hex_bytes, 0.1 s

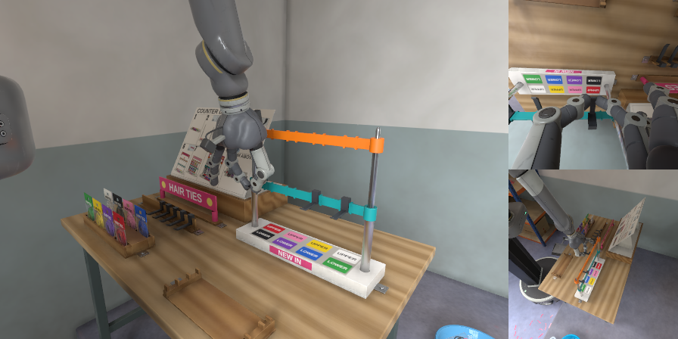R -11 193 624, 15 95 27, -74 -7 67, 5, tips 0 -15 176, 30 95 176, 0 13 178, -30 94 177. Base. Camera 375, 0 25 97, 100 1 0

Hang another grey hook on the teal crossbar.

78B74D82D800800800FFF800800800800800800800800800800800800800800800
